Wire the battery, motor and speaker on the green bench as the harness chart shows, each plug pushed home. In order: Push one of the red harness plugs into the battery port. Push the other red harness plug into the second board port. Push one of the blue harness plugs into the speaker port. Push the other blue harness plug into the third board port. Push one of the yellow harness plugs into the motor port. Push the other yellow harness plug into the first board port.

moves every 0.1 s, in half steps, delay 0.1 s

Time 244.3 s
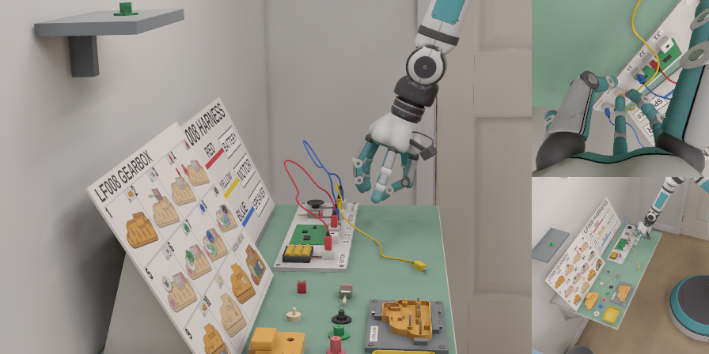C514 R549611650469595500419474552024t500480647i613463629m512516646r488516646l387463629e616461649

R513502433466538469500
R514502435466538469500
R515502439466536469500
R513502441464536467500
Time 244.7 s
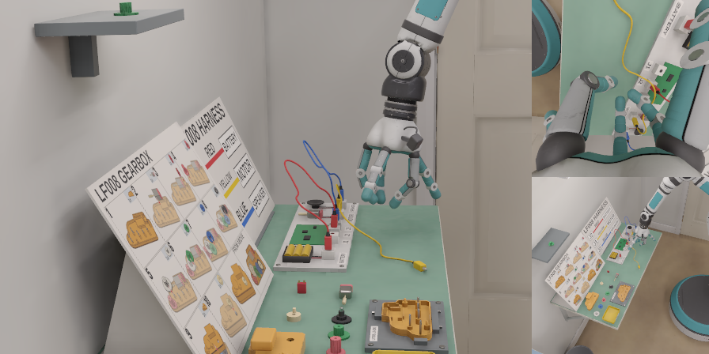C514 R552611636489598482434507575024t500480647i613463629m512516646r488516646l387463629e614463646

R513504441463536465500
R513504441463534465500
R515504441463532465500
R516504437463528465500
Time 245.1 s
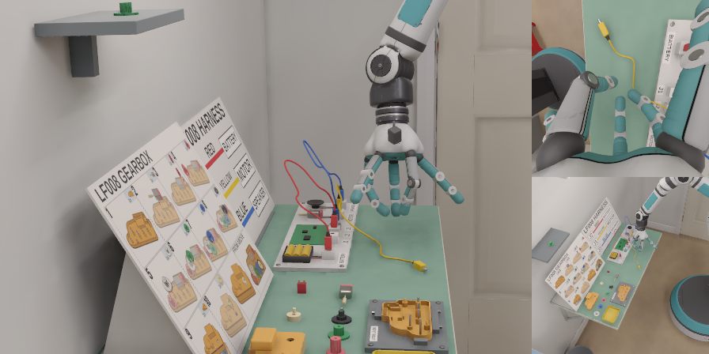C514 R556612622506590458460541582024t500480647i613463629m512516646r488516646l387463629e610470647

R518506434464526467500
R519510432469520472500
R518514434477512479500
R513520452487506487500
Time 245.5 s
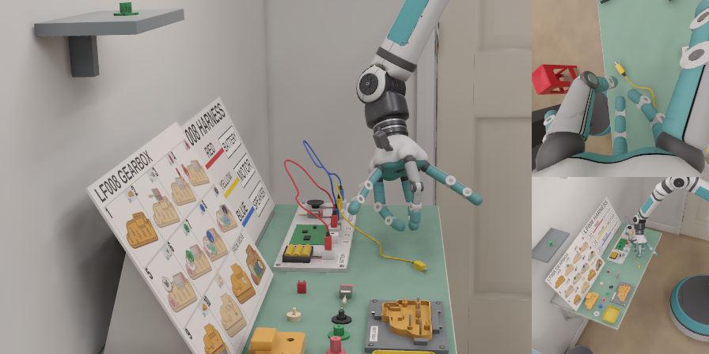C514 R559614607515579440480562576024t500480647i613463629m512516646r488516647l387463629e606478645

R510522473
R504514491
hold
hold
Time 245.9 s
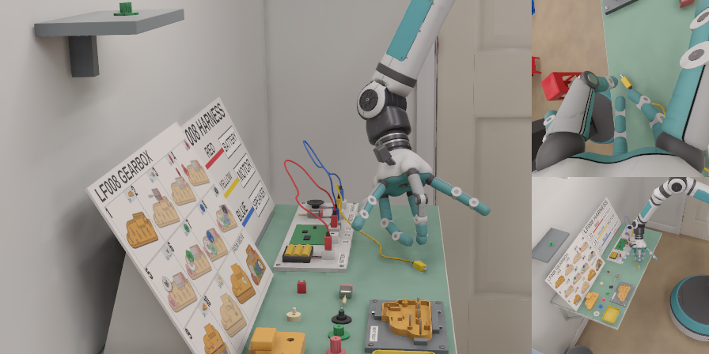C514 R560617605516578439481563575024t500480647i613463629m512516646r488516647l387463629e604482644

hold
R500508498500494500500
R497520497500486500500
R497526495500482500500
R497526495498484500500
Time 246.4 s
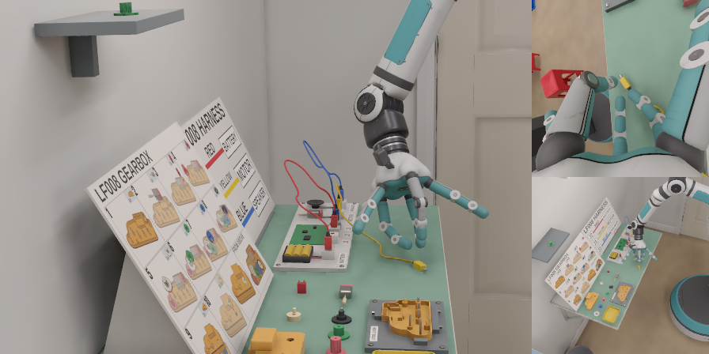C514 R559620604520578440476563574024t500480647i613463629m512516646r488516647l387463629e602486643

R498522499498490500500
R500518502
R500512502500500502500
R502508501t500502500m499499500r501499500
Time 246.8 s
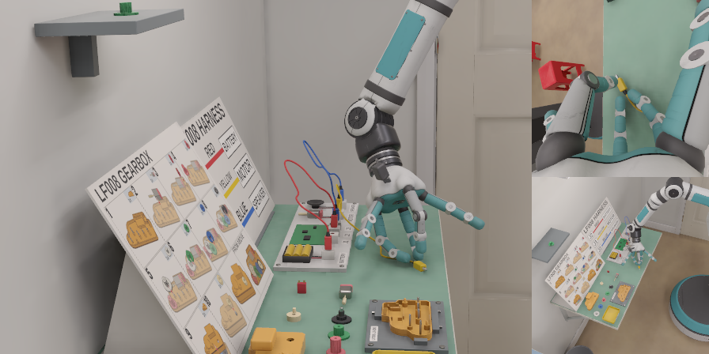C514 R559625603524577441472563572024t500480647i613463629m512516646r488516647l387463629e601491642

R502504501t500505500m497497500r503496500
R502502501t500505500
Rt500505500m497497500r503496500
R500502500t500505500m497496500r503496500
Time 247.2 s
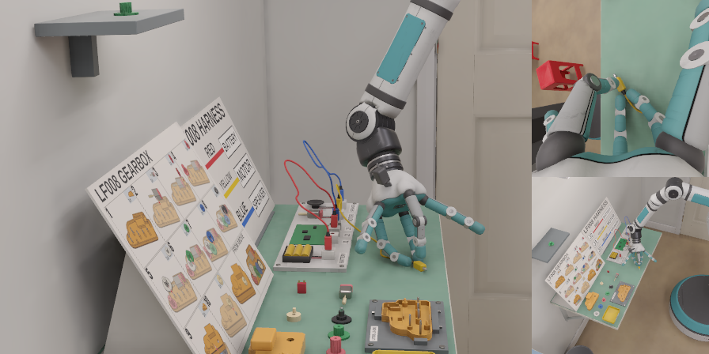C514 R559626603523578441471563572016t500485647i613463629m510513646r490513647l387463629e601492642

hold
R502502501t500502499m499499499r502499499
Rt500505497i497501503m497497497r504496497l503501503
Rt500501500i501500500m498499500r502499500l500501500
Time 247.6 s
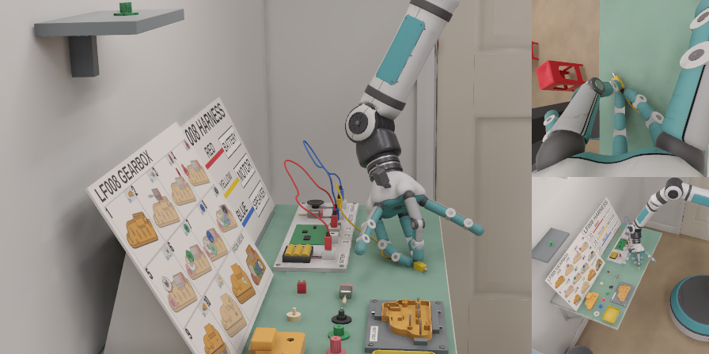C514 R559626603523578441471563572009t500489646i613463629m509510646r492509646l387463629e601492642

Rt500499501m497498501l499500500
Rm496499501r502500501
R502494501r503500500
R502488500
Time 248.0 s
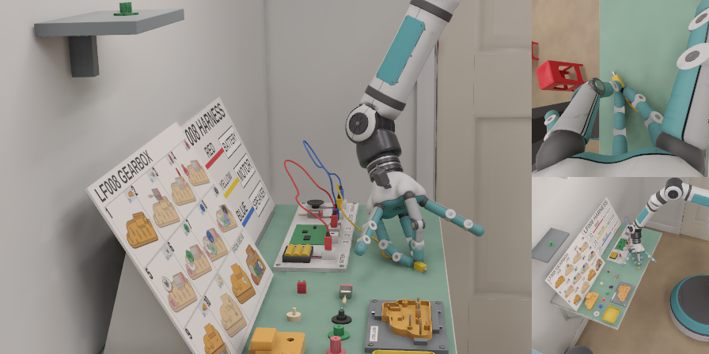C514 R559626603523578441471563572007t500489647i613463629m508509647r492508647l387463629e601492642

R502480500
R500476502m496499499r504500499
R500476502r504500498
R502480501m496499498r504500498
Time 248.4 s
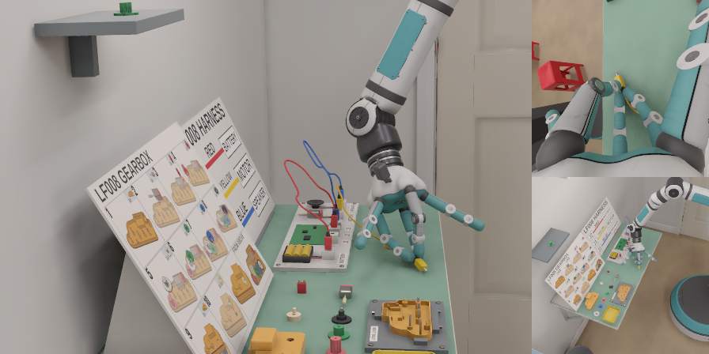C514 R559622603523578441471563572007t500489647i613463629m507509648r492509648l388464630e602489642

hold
R500494502r505500498
hold
Rm496499498
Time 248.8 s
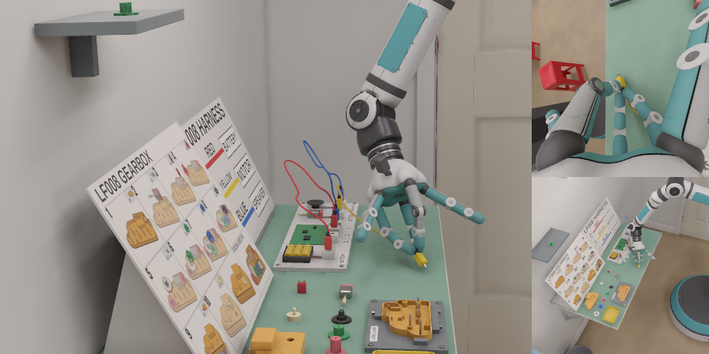C514 R559621603523578441471563572007t500489647i613463629m507509647r493509647l388464630e602488642

hold
R502500501
R502508501
R502518500m496499498r505500499
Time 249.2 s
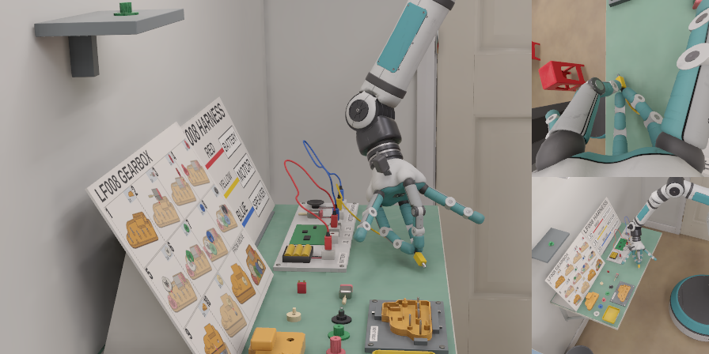C514 R559621604523578441471563572007t500489647i613463629m507509647r493509647l388464630e602488642

R502522500
R500518502
R500510502r505500498
R500504502t500498500m496501498r504502498
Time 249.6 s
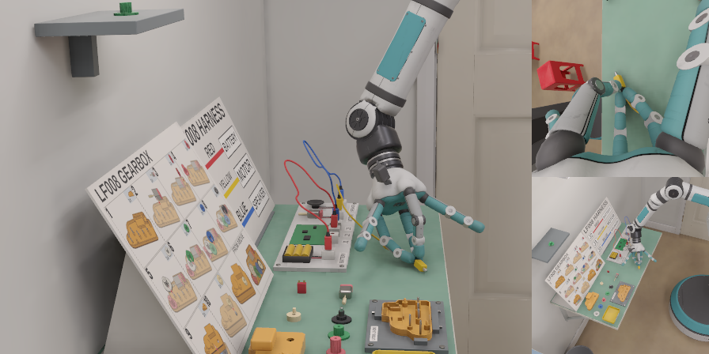C514 R559625603523578441471563572006t500489647i613463629m507509647r493509647l388464630e601492642

Rt500495500m499504498r502505498
R502500501t500492500m502508498r499509499
Rt500493500m502508498r498509499
Rm502507499r497508500
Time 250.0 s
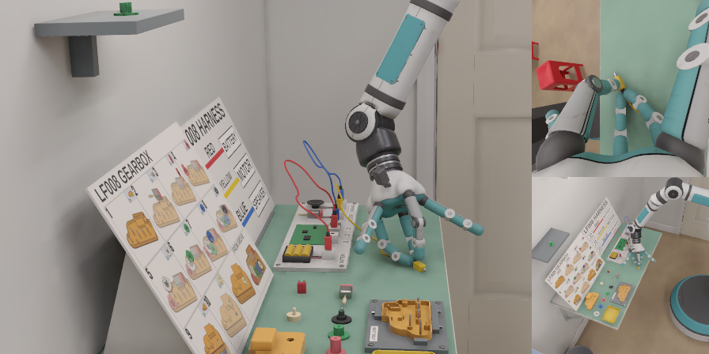C514 R559626603523578441471563572018t500482647i613463629m509515645r492514645l388464630e601492642

Rm502505500r497507500
R502498501m503504501r497506501
R502496501m503503502r496505502
R502490501m503503503r496504503
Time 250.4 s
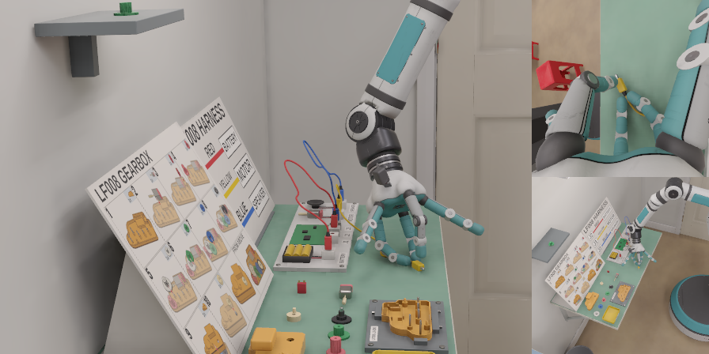C514 R559626603523578441471563572024t500480647i613463629m510518644r491518644l388464630e601492642

R502480501m502502503r496503504
R500470502m501499502r498500503
R500462502m499497501r500496501
R502460501m499496500r501495499
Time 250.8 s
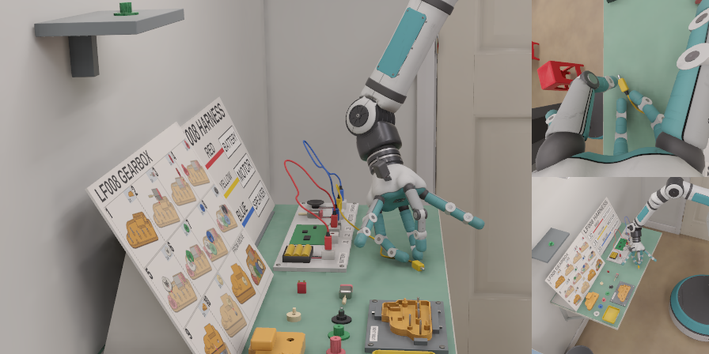C514 R559620604523578441471563572028t500480647i613463629m513519647r487520648l388464630e602487642

R502472500
Rr501498499
hold
hold
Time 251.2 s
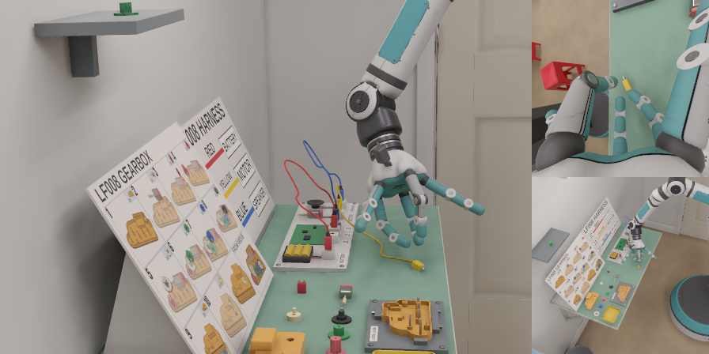C514 R559617603523578441471563572024t500480647i613463629m512516647r488517647l388464630e603484642

R500508502500502500500
R500518502500506500500
R500526502500508500500
R500526500500506500500
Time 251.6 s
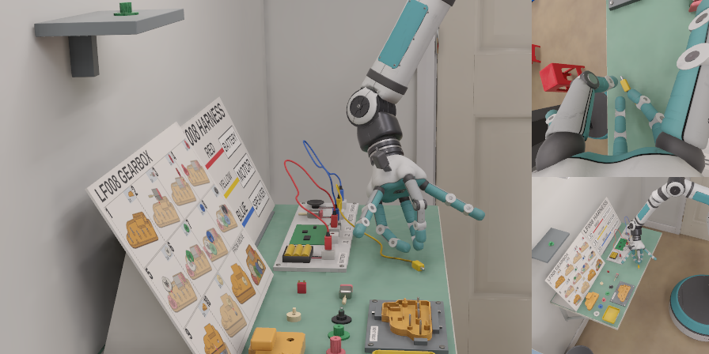C514 R558620603521578441474563573024t500480647i613463629m512516647r488516647l388464630e602487642

R502522500500504500500
R502518501
R500512502
R500508502t500502500m499498500r501499500
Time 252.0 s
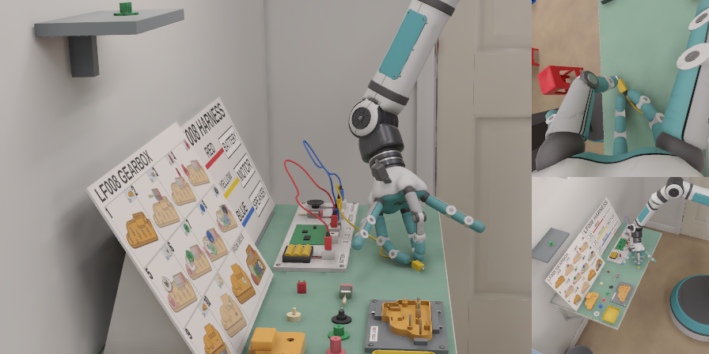C514 R558625603520578440475563574024t500480647i613463629m512516647r488516647l388464630e601490643

R502504501t500505500m497495500r503496500
R502502501
R502502501t500505500m496496500r503496500
Rt500505500m497496499r503496500
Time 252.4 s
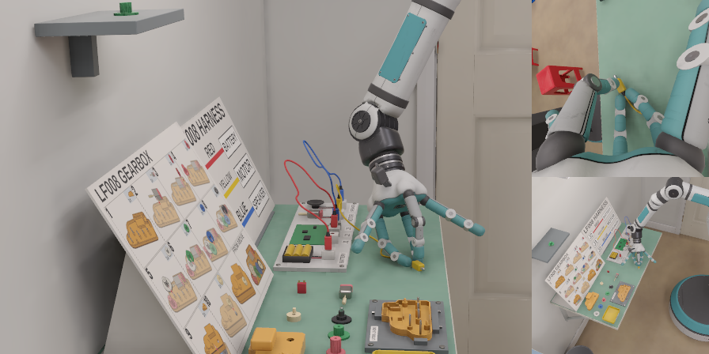C514 R558626603520578440475563574015t500485647i613463629m509512647r490513647l388464630e601491643

R502502500t500501500m499499499r501500500
Rt500504498i497501502m496496498r503497498l501500500
Rt500506497i494502505m494494497r505496497l504501503
Rt500506497i494502505m494495497r505496497l507502506
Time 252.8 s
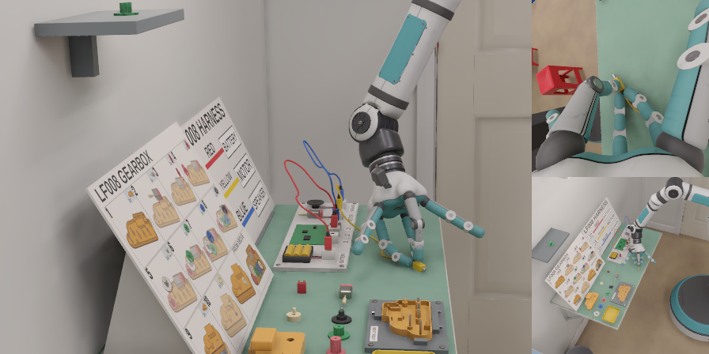C514 R558626603520578440475563574007t500490645i610464631m508509646r491510646l391465633e601491642

R500498502t500504498i494502505l506502505
Ri494502505m495497497l504501503
R500494502i494502505l503501502
R502488501i494502504
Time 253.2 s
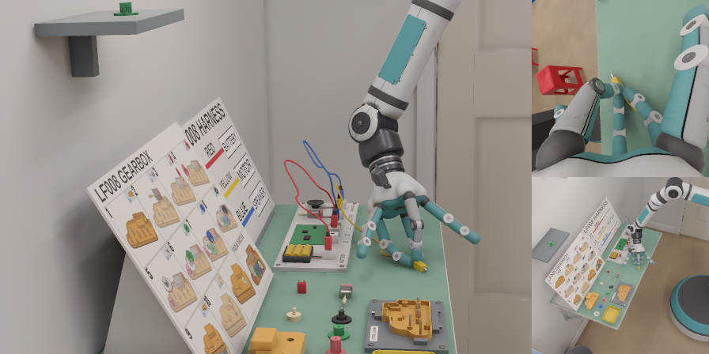C514 R558626603520578440475563574003t500493643i604467637m508506646r491507645l400467640e601491642

R502480501i494502504
R502476501i493502504l499500499
R500478502i493502504
R500480502i493502504
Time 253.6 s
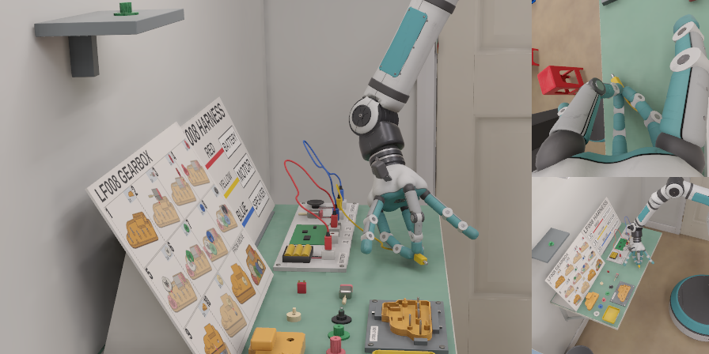C514 R558622603520578440475563574003t500493643i596469641m508506646r491507645l404469643e602488643

R502486501i493502504
hold
hold
hold
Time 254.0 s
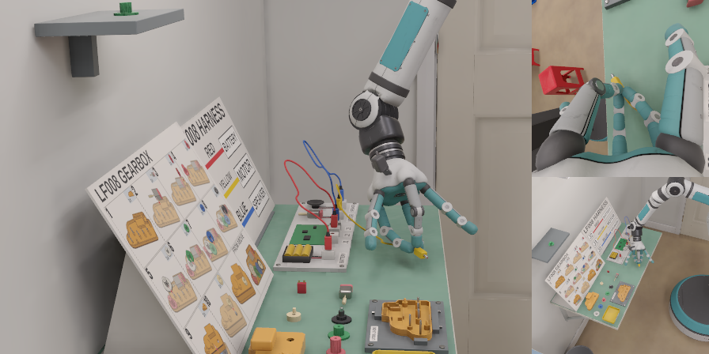C514 R558621603520578440475563574003t500493643i590471645m508506646r491507645l405469643e602487643

R499490502
R497482505500500502500
R493478512507496511500
R488478517513492522500
R482478521521486530500
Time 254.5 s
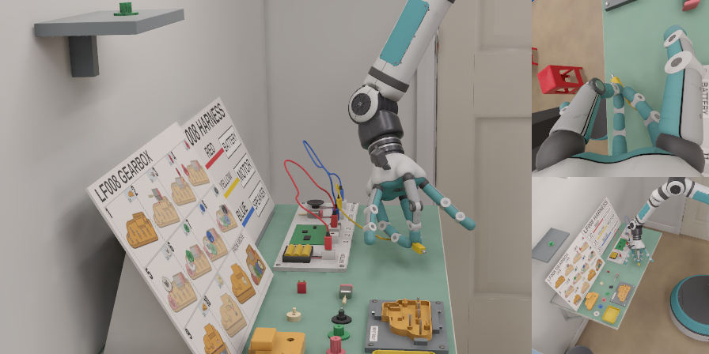C514 R557617605517581443471559575003t500493643i589471645m508506646r491507645l405469643e604481642

R479482525527482537500
R477486526528478541500
R479488525530476540500
R481490523529476538500
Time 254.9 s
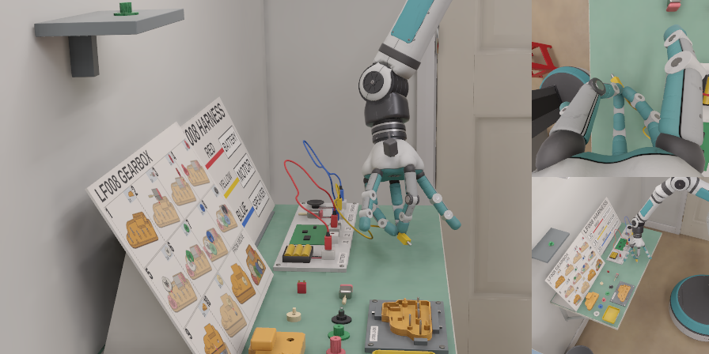C514 R551615611498593463444529578003t500493643i589471645m508506646r491507645l405470643e609471639

R481490523529476538500
R481490523531474538500
R481490525533472537500
R483492523533472535500
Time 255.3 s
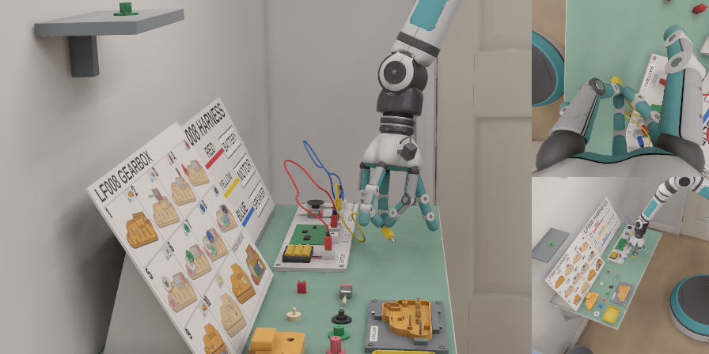C514 R546613617477596483427494568003t500493643i589471645m508506646r491507645l405469643e613466635

R481492525533472535500
R481494525533472535500
R482496527532474533500
R482496529534474533500
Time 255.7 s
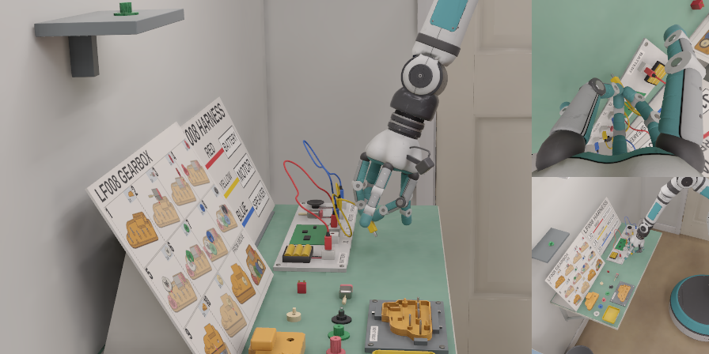C514 R541612621457590496420465549002t500493643i589471645m508506646r491507645l405470643e614465632

R479494532534474533500
R477494532534476533500
R473494533532480532500
R470500532524484523500
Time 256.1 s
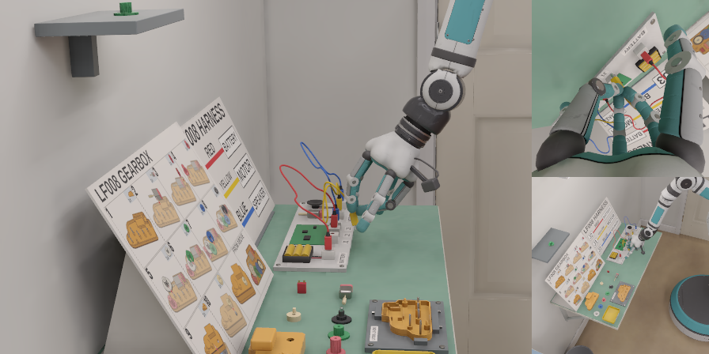C514 R535610628437577507425437522002t500493643i589471645m508506646r491507645l405470643e612468631

R470506530516490515500
R474508522508496508500
R484508512
R493506506i501500499m496499498r504499499l494498496
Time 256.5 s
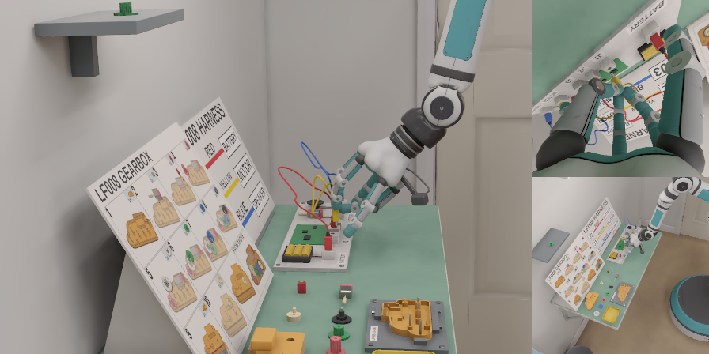C514 R529611633429570511431429510002t500493643i589471645m508506646r491507645l405470643e609473632

Rm495498498
hold
Rl497499498
R502498501500500502500i499500500
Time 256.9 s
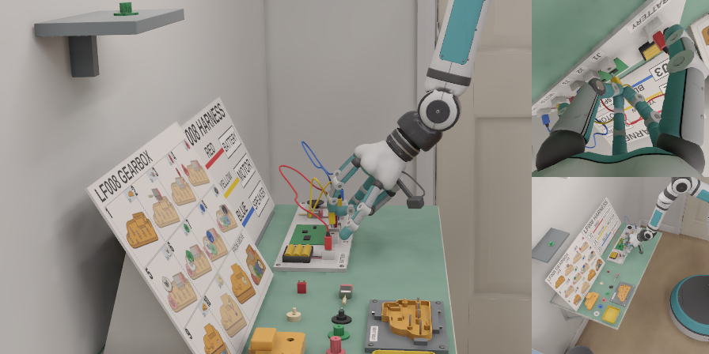C514 R528612633429570511431429510002t500493643i590471644m508506646r491507645l402468642e609473632

R503502503500500508500t500501500
R503506503501500512500
R501508504r505498498
R500506502501500504500
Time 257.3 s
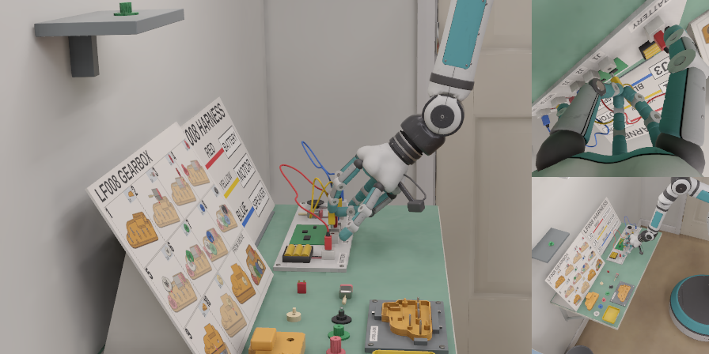C514 R529613633426566511435425510002t500494644i589471645m508506646r491507645l402468641e608476632

R500506502
R502506501
R502506501i501500500
R504504501i502499500l498499498
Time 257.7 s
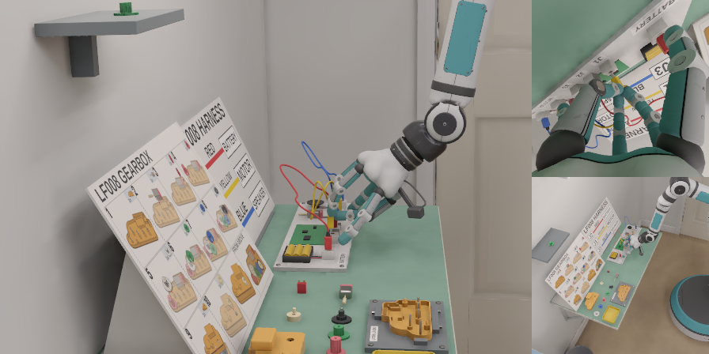C514 R528615633425565511436424510002t500494644i589471645m508506646r492507645l402468641e607477632

R505504503500500498500i502499499r504499499l497499498
R507506504499500496500i502499499
R505506505498500492500t500495503i514496491m499503501r502502501l488496491
R505508503498500490500i516495490m499503501l490497492
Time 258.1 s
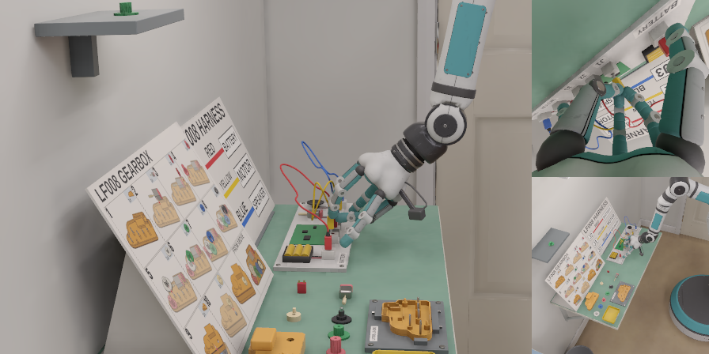C514 R529616634427567511434426510003t500493644i594469643m508507646r492508646l399467639e607477632

R505508503498500492500m498503500
R505506503499500494500i510497493r502499500
R505506503i508497494m497499499r502497499l496498496
hold
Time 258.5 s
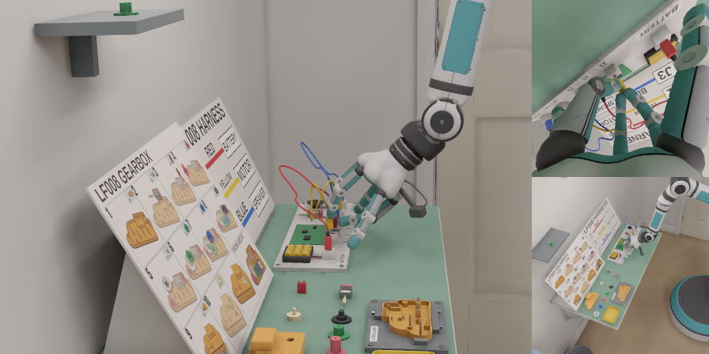C514 R530616634429569511431428511011t500489647i610464632m508512648r493513648l394466636e607476632

R500498502500500500500m497497498r503495498
Ri502500498m496496498r503494497
Rm496496498r503494497
Rm496496498
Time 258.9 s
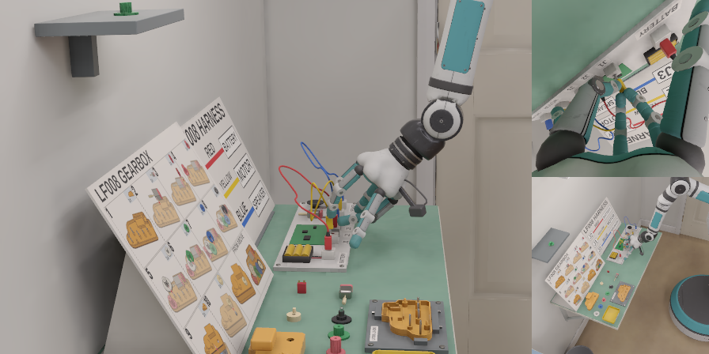C514 R529616634429569511432428511009t500489647i611464631m508510648r492511648l394465635e608476632

Ri503499497m496496497r504495497
Rr504495497
Rm496497497
Rr505495497
